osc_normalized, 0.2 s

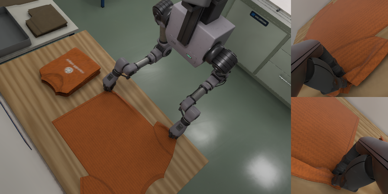R 368 -252 16, 1 0 -100, 100 0 1, 1, tips 14 36 125, 21 50 126, 5 53 126, -11 47 122, -28 48 109. L 247 255 16, 3 0 -100, -100 0 -3, 0, tips 14 -37 125, 21 -50 126, 5 -49 126, -11 -47 122, -28 -48 109. Base. Camera 928 443 1362, -45 -31 -84, -74 65 16

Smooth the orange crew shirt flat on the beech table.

[0.001, -0.003, 0.028, -0.010, 0.004, -0.002, 1.00, 0.000, 0.000, 0.000, 0.000, 0.000, 0.000, 0.000, -0.009, -0.002, 0.000, 0.000, 0.000, 0.000, 0.000, 0.000, 0.004, 0.000, 0.082, 0.000, 0.008, 0.001, 1.00, 0.000, 0.000, 0.000, 0.000, 0.000, 0.000, 0.000, 0.000, 0.000, 0.000, 0.000, 0.000, 0.000, 0.000, 0.000, 0.000, 0.000, 0.000]
